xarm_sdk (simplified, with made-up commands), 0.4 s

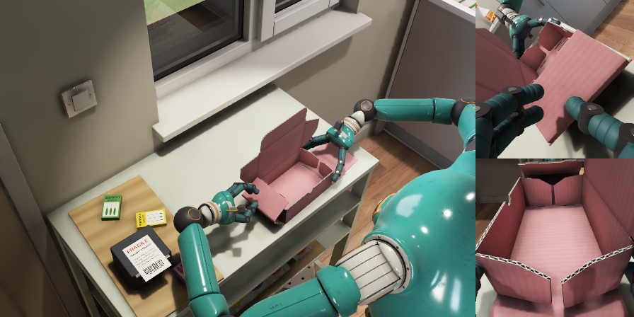R 463 -90 48, -4 93 -37, 100 5 0, 126, tips 0 -74 145, 12 75 146, -12 74 147. L 464 180 99, -1 -92 -39, -61 31 -73, 20, tips 0 19 145, 12 -18 146, -12 -18 146. Base. Camera -142 800 1242, 49 -45 -75, -66 -75 2
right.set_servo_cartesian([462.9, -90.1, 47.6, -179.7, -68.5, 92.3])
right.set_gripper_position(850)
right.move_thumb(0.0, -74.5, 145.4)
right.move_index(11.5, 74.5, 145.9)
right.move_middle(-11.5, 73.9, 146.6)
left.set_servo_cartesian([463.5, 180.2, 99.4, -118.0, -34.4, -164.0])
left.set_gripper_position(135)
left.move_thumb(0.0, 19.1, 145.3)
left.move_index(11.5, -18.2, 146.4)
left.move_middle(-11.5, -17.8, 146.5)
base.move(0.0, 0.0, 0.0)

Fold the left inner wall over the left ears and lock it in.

right.set_servo_cartesian([462.7, -90.1, 46.5, -179.7, -68.4, 92.4])
right.set_gripper_position(816)
right.move_thumb(0.0, -74.1, 145.1)
right.move_index(11.5, 75.7, 146.0)
right.move_middle(-11.5, 72.4, 147.1)
left.set_servo_cartesian([462.0, 186.8, 91.4, -118.8, -20.0, -171.0])
left.set_gripper_position(138)
left.move_thumb(0.0, 19.4, 145.3)
left.move_index(11.5, -18.5, 146.5)
left.move_middle(-11.5, -18.2, 146.8)
base.move(0.0, 0.1, 0.0)
